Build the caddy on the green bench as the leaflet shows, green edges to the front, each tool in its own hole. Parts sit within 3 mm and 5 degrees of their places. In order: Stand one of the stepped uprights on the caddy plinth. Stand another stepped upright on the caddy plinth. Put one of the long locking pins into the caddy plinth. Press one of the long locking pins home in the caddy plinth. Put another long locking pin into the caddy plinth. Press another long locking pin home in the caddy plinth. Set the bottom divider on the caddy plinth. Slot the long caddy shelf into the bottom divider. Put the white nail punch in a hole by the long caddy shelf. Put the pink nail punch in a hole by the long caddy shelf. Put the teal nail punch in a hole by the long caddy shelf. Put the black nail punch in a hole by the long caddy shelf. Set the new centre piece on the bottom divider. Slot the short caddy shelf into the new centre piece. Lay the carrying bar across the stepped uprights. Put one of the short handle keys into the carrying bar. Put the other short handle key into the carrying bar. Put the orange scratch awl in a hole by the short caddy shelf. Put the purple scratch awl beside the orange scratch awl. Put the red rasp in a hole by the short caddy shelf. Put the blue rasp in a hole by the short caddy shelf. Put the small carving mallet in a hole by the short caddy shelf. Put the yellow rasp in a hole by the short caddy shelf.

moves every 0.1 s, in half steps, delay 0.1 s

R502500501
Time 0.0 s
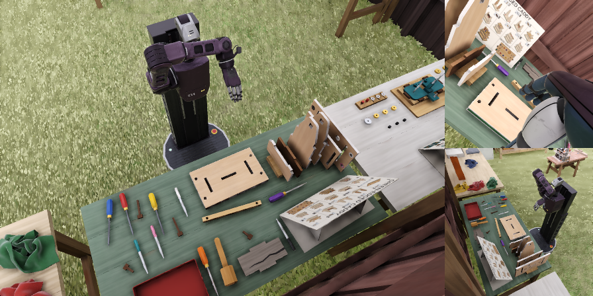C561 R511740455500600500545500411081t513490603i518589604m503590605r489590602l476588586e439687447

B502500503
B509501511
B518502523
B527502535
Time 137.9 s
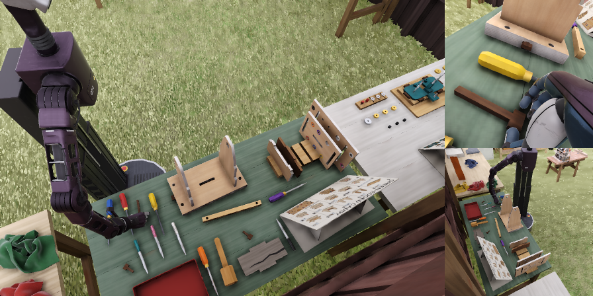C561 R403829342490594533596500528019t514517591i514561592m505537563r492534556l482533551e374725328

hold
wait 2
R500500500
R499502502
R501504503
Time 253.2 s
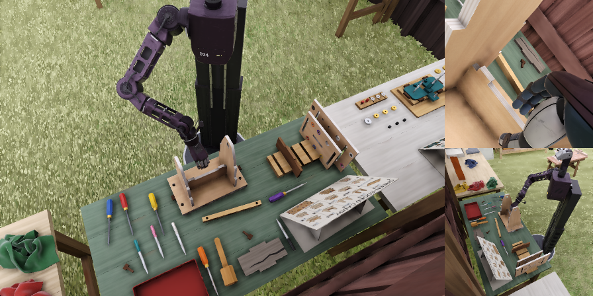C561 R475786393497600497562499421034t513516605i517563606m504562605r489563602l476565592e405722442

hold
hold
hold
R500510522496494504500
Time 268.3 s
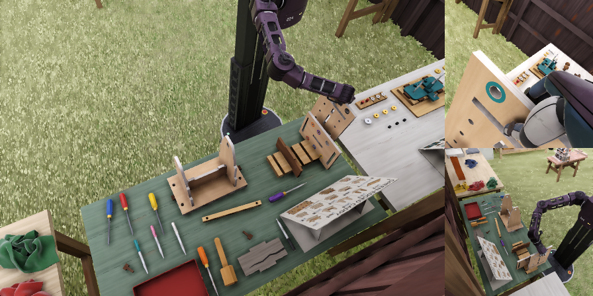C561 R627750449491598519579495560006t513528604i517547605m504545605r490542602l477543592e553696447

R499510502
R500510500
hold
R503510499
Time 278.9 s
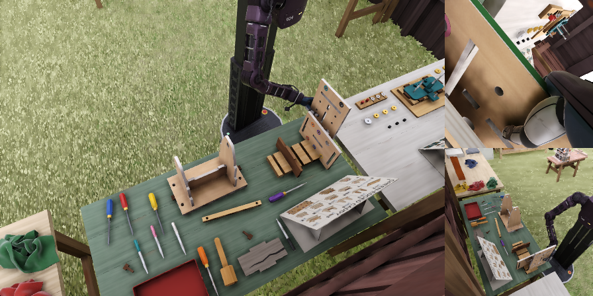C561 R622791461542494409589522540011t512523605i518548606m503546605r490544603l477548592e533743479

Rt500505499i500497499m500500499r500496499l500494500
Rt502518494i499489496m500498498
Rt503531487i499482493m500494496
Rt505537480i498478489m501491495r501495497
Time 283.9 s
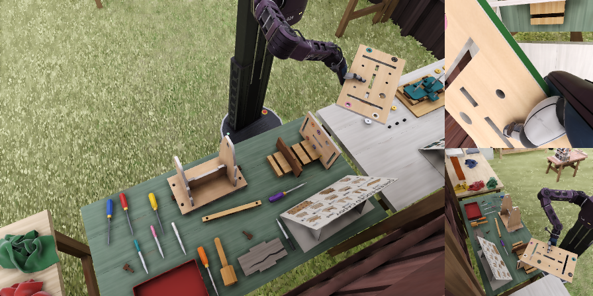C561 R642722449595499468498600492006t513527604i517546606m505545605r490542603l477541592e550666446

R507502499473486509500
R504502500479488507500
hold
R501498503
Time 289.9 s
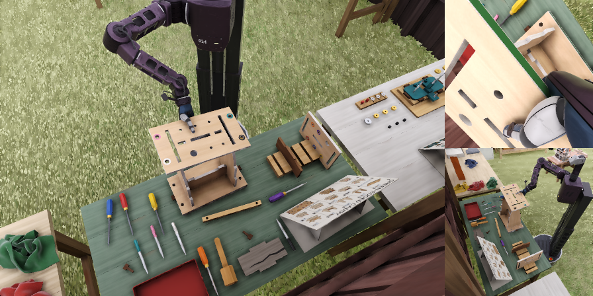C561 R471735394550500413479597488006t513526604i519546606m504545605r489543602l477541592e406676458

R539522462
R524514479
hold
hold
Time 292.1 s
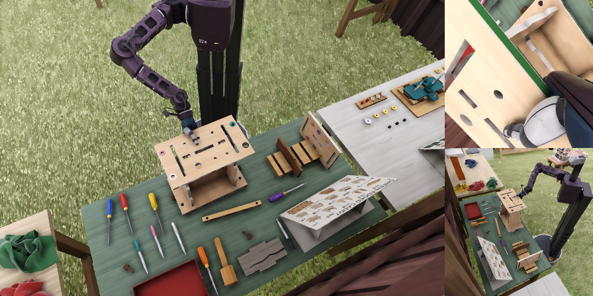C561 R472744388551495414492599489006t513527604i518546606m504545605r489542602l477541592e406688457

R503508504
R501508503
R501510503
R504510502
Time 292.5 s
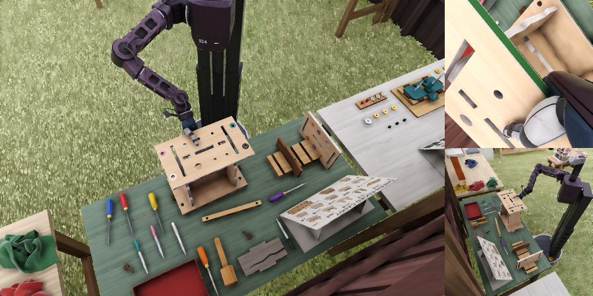C561 R472746388550494414492599489006t513527604i518546606m504545605r489542602l477541592e406690457

R504510502i498477487l499499499
R504508502
R504506502
hold
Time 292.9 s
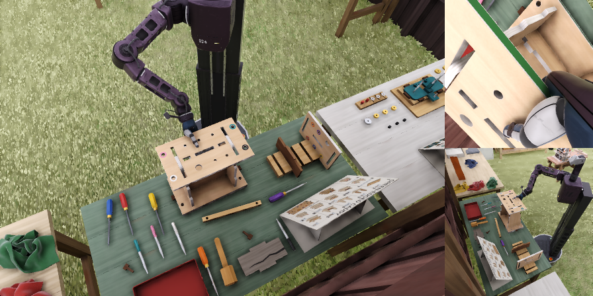C561 R472749388550494414492599489006t513526604i518545606m504545605r489542602l476541591e406692457

hold
hold
R503522504
R503546504m500491495r502494497l501499500
R503562504
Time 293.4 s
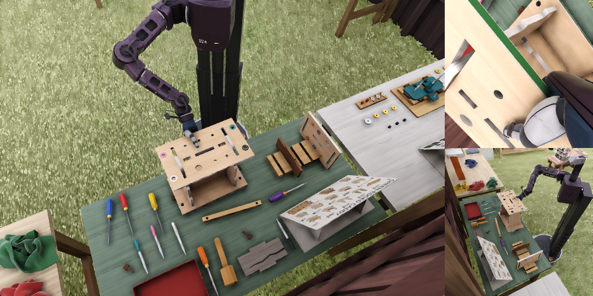C561 R472752388550494414492599489006t513526604i518545606m504545604r489542601l476541591e407696457

R502564501
R502566501m501492496r501495498
R503564504
R503560504
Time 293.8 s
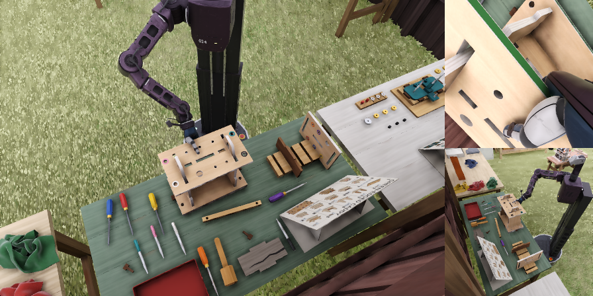C561 R472765388550494414492599489006t513527604i518545606m504545604r491543602l477541591e409708458

R503554504
R503534504
R501512503m500491495l501498499
hold
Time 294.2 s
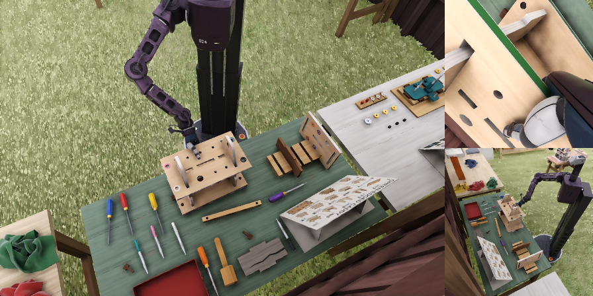C561 R472774388550494414492599489006t513527604i518545606m504545605r491543602l477541591e410714459

hold
hold
R504498502
R504502502499502502500
R504506502
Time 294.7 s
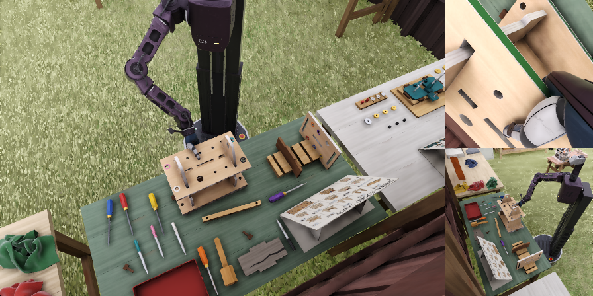C561 R472775388550495414491599489006t513526604i518545606m505544604r491543602l477540591e411714459

R503508504
R501508503r500496498l502499500
R502508501
R502506501
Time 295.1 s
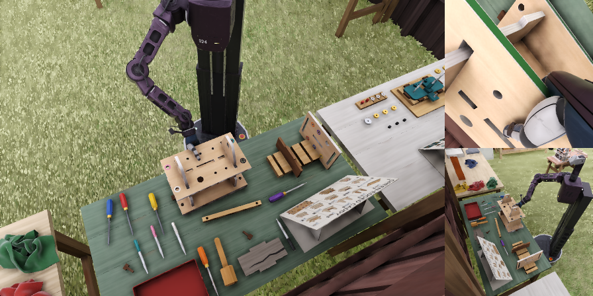C561 R472777388550495413491599489006t513526604i518545606m505544604r490543602l478541592e411716460

R504508502
R504506502
hold
hold
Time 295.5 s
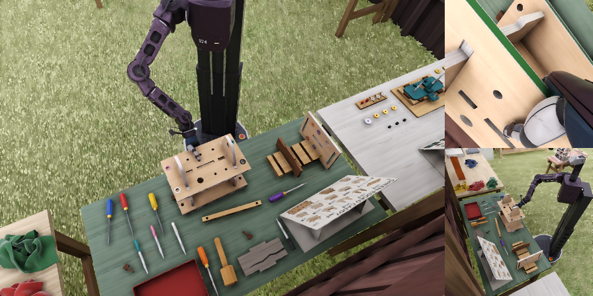C561 R472778388550495413491599489006t513526604i518545606m505544604r490543602l478541592e412717460

R503518504
R502538501
R504552502
R502552501
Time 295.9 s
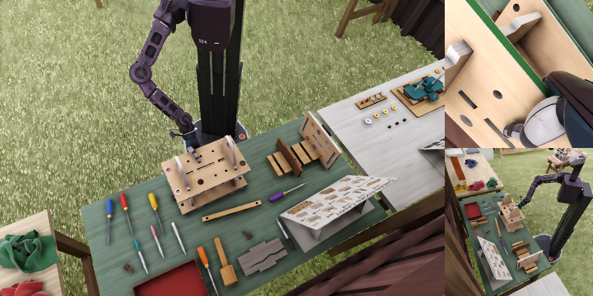C561 R472785388550495413491599489006t513526604i518545606m505544604r490543602l478541592e414723461

R503550504t503535482l500498499
R503544504
R502528501
hold
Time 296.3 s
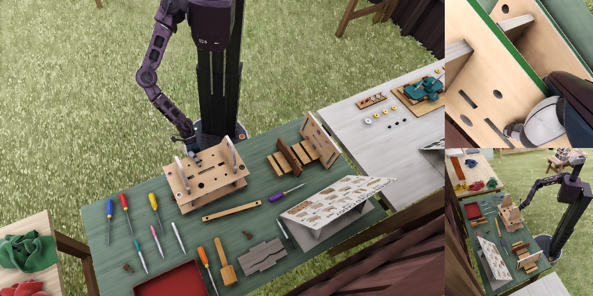C561 R472794388550495413491599489006t513526604i518545606m505544604r490543602l477540591e418730464

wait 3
R503498504
R503502504
R503508504
R504510502
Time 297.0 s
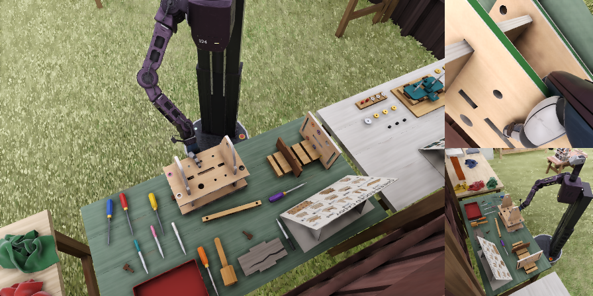C561 R472795388550495413491599489006t513526604i518545606m505544604r490543602l477540591e419731465

R504510502
R502508501
R501508503
R501508503
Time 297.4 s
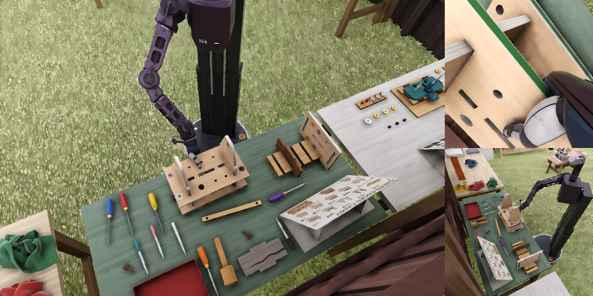C561 R472797388550495413491599489006t513526604i518545606m505544604r490543602l477540591e420733465

R503508504
hold
hold
Rt502531486i498480490m499492496r500497499l501499499
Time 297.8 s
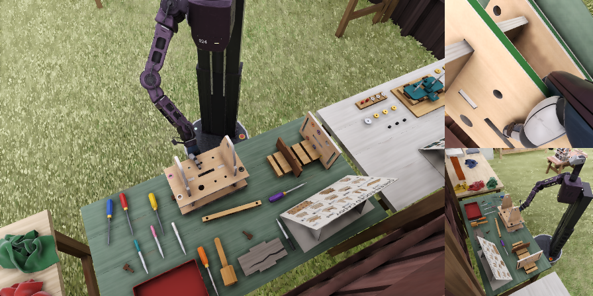C561 R472799388550495413491599489006t513526604i518545606m505544604r490543602l477540591e420734466

Rt500514496i499491497m500497499r500499500l501500500
Rt500499500i500501500m500501500r500501500l500501500
R504500502t500498500i500503500m501503500r500503500l500502500
Rt500496500i500505500m501505500r500504500l499504500
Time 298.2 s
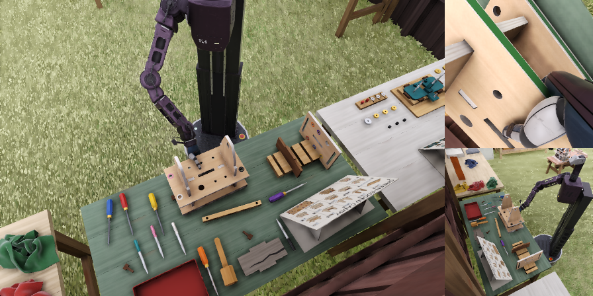C561 R472799388550495413491599489010t513524605i518547606m504546605r490544602l478541591e420734466

Rt500489499i500512499m501514500r500513500l499518501
R502500501t500487499i500515499m500513500r500517500l499520501
R502500501t499489499i500511500m499511501r500513500
Rt499498500r500508500l501508499
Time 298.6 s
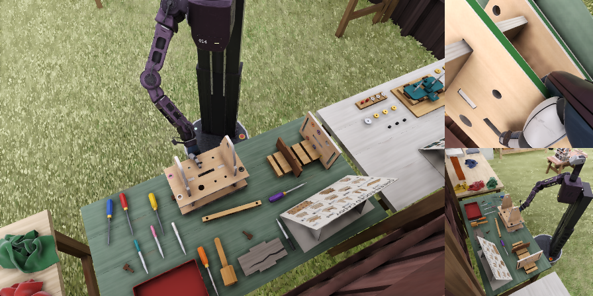C561 R472799388550495413491599489033t513513604i518560605m505559605r490558602l477559592e421734466

Rt500504500i500501500l500504499
R501498503
R491498522l500501500
R479498547
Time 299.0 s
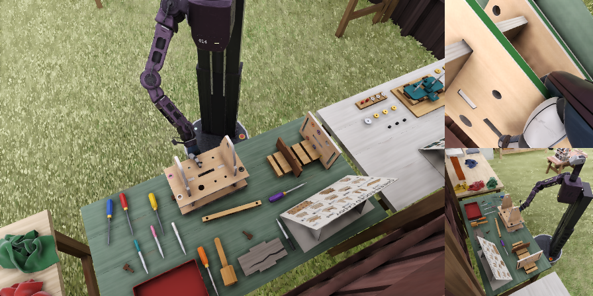C561 R472799389550494413491599489035t513515604i518562605m504562606r490563602l477564591e419734467

R464498576
R456496592
R461492588
R470486570
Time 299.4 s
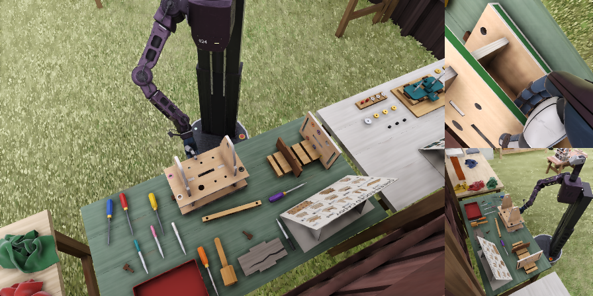C561 R464798404549495413491599489034t513516604i518562605m504562606r490563602l477565592e406733475

R484488541
hold
R501498503
hold
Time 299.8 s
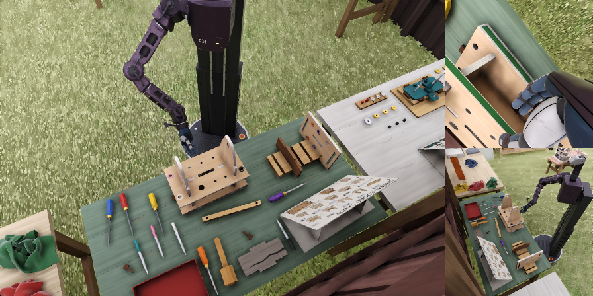C561 R461797411550495413491599489034t513516604i518562605m504562606r490563602l477565592e401732478

hold
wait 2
R503500499
R501500498
hold
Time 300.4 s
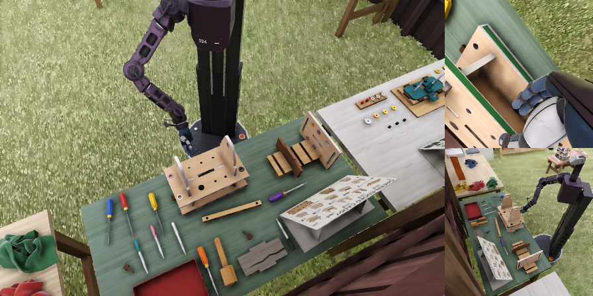C561 R461797411550494413491599489034t513516604i518562605m504562606r490563602l477565592e401732478

R502500501
R502500501
hold
Ri500501500
Rt499496501i499506501m500494496r500497499
Rt500487502i498515502m500484485r500483491l501491498
Rt500479500i496521499m501476470r501472474l504476489
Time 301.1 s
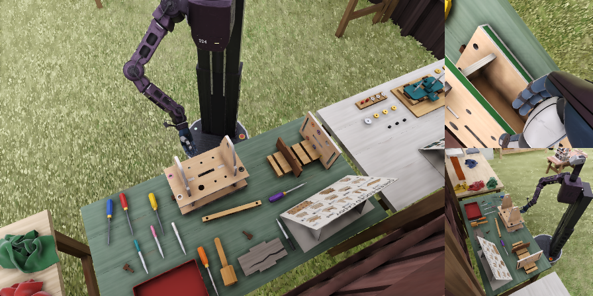C561 R461797411550494413491599489036t512513605i517567606m504558603r490561601l477564592e401733478

Rt500479498i496519497m501482467r502476460l505469470
Rm501492474r502488467l503480465
Rm500498490r501498481l501494473
Rm500500495l500500490
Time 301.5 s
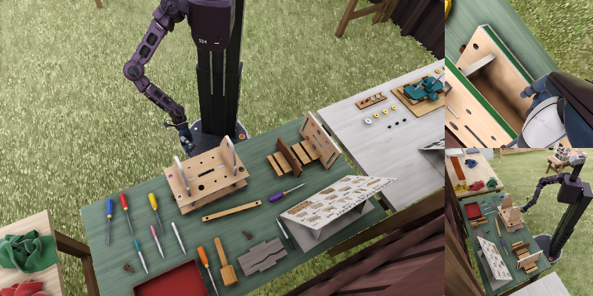C561 R461797411550494413491599489059t512491604i513589604m505537566r492533560l482532558e401733478

Rr500501497l501500495
R499500502502504501500l500500497
R491502504507510499500l500500498
R486504506514518498500
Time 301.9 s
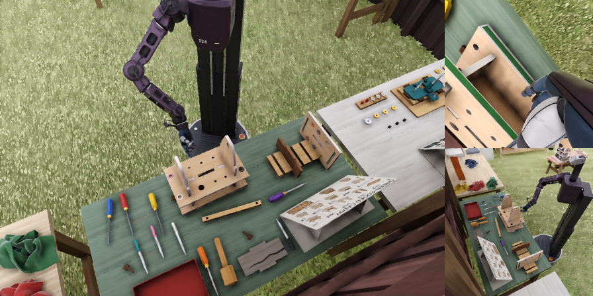C561 R460797411548495412491599490061t512490603i513589604m505537563r492534555l482533550e401732478

R479508507520526496500
R474508507522530496500
R473508509523532494500
R473508509523532494500
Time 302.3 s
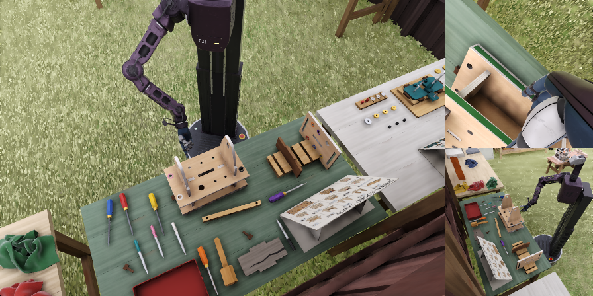C561 R455799412532506405493600505061t512490603i513589604m505537563r492534555l482533550e401730477

R474508512523532494500
R472508511521532493500
R474508512521532493500
R474508512521532493500
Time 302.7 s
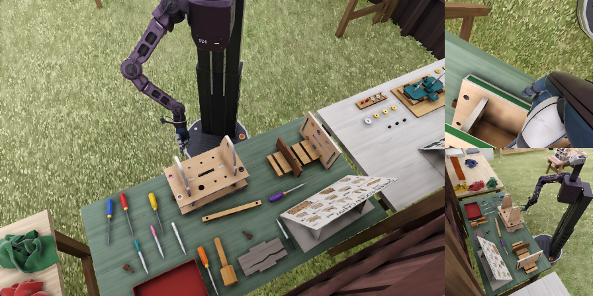C561 R447801414509522403503597522061t512490603i513589604m505537563r492534555l482533550e400728476

R474506512521534490500e498488490
R474506512519534489500
R476506513519532489500
R476506513519532489500
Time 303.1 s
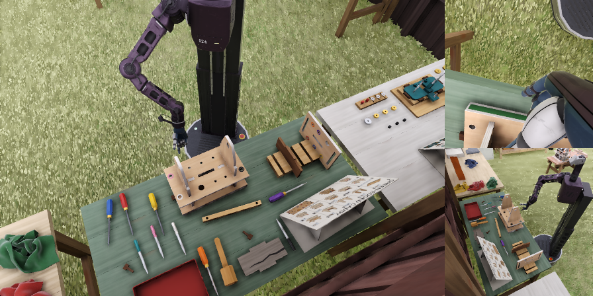C561 R442803417491534406514594532061t512490603i513589604m505537563r492534555l482533550e399726475

R476506513520532487500
R476506513520534487500
R476506513518534487500
R475506514518532487500
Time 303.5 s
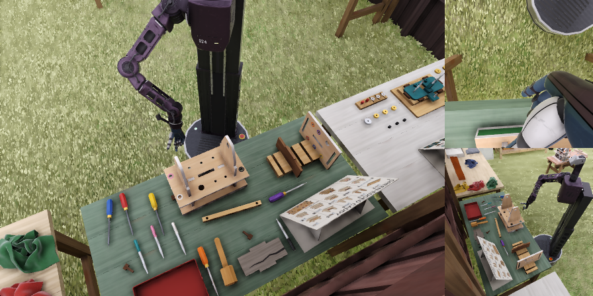C561 R436805419474547416530587539061t512490603i513589604m505537563r492534555l482533550e398725475

R475506514516532486500
R477506515516532486500
R477506515516534486500
R477506515516534486500i500499500
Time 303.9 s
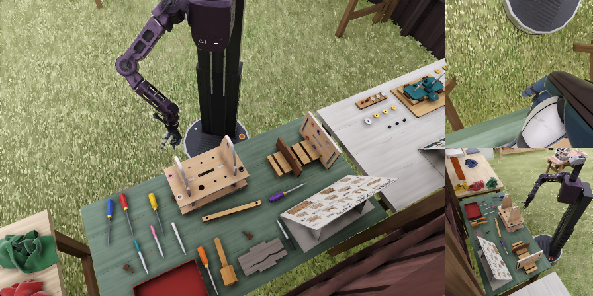C561 R430807423461561431550577540061t512490603i513589604m505537563r492534555l482533550e396724476

R477506515514532485500
R477504515515532483500t501509501i500492501
R477504515513532482500t501511501i500491501
R476504513513532482500t500514501i500484501
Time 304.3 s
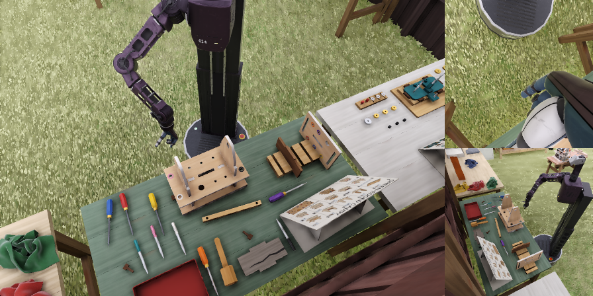C561 R425808426455572448567566534049t513497604i513582605m505537563r492534555l482533550e394723479

R478504513513534482500t500512500i500486500
R478504513512534481500t500512500i500487500
R477504515512532481500t500512500i500488500
R474504516512532481500t500511500i500495500
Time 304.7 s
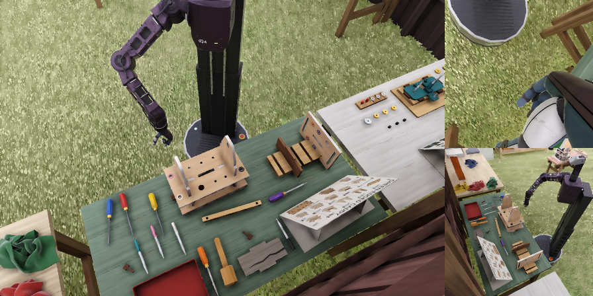C561 R420810429454581463580556523029t513510605i513566605m505537563r492534555l482533550e391723482

R475502514510532480500t500508500i500495500
R475504514511532479500t500500499i500496500m500500499
R476504513509530478500t500510498i501484497m500500498r500500498l500500498
R478504513509530478500t500503499i500497499m501500500r499500500l501500500
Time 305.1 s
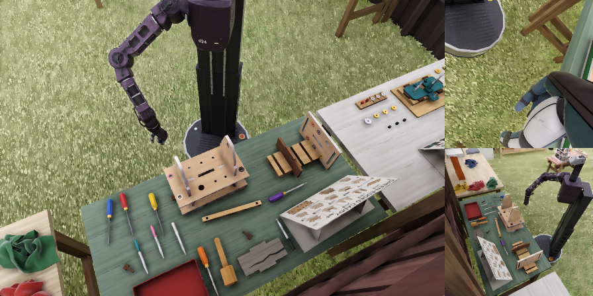C561 R415811433461590481591540506014t513519604i513556605m505536562r492534555l482533550e388723486

R475502514507532477500t501518496i502486496m500500499r500500499l500500499
R475502514507532477500t500497501i499507502m500500501r500500501l500500501
R473502513505530476500i499507502
R473502513505530476500t499491502
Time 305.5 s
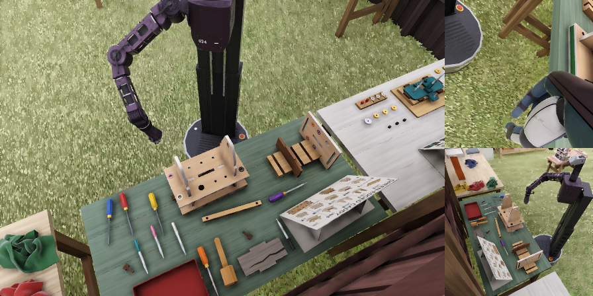C561 R410812436472596491596527490006t513526603i514553604m505536562r492534555l482533550e386724491

R472502515504530475500
R473500513504528475500
R473500513502528474500
R473500513502526474500
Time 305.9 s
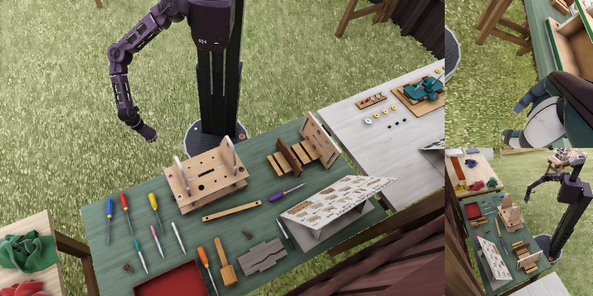C561 R405812438488599498595511471015t513520604i513558605m505536562r492534555l482533550e385726496

R477502511500522478500
R483500507499516484500
hold
hold
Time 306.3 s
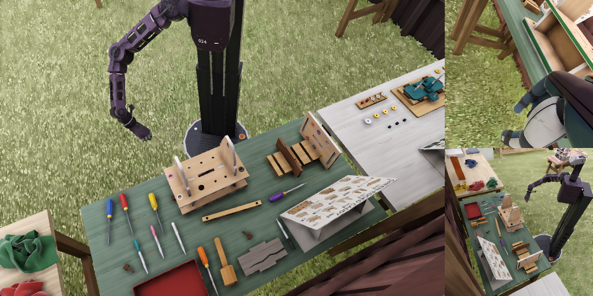C561 R401812440502600499591498458015t513520604i513558605m505536562r492534555l482533550e385728499

R504500502500500500500
hold
hold
R503498499 B504497506
B512490519
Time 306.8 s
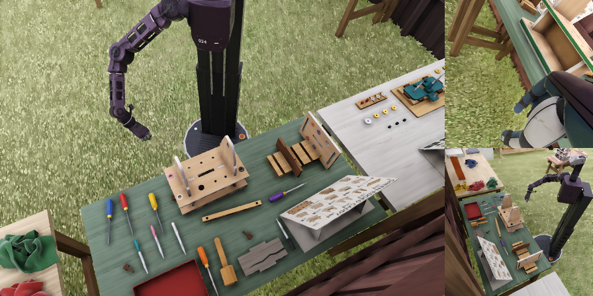C561 R401812440502600499591497458015t513520604i513558605m505536562r492534555l482533550e385729498

B523482535
B533475549
B540470560
B544466567
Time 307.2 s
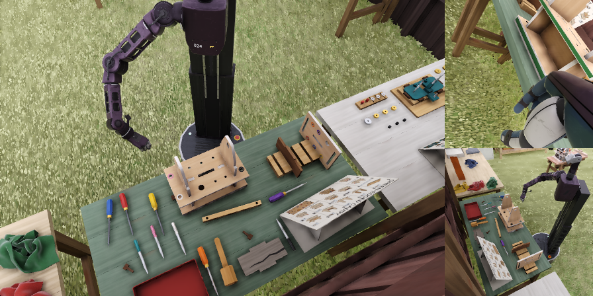C561 R402812417503600499596497471015t513520604i513558605m505536562r492534555l482533550e379729473

B547465570
R504498502 B547466569
B543468565
B538471557
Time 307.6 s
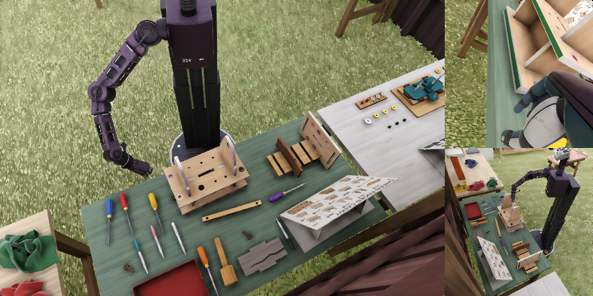C561 R410813383503600500600497491015t513520604i513558605m505536562r492534555l482533550e375729434

B530477545
B521484531
B510492516
B504495509
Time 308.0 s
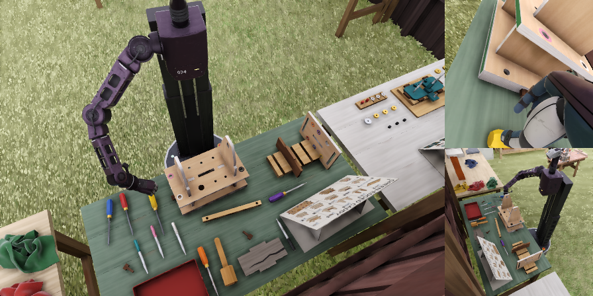C561 R416813367503600500600497501015t513520604i513558605m505536562r492534555l482533550e376728415

B505488516
B510476530
B516466543
B521458554
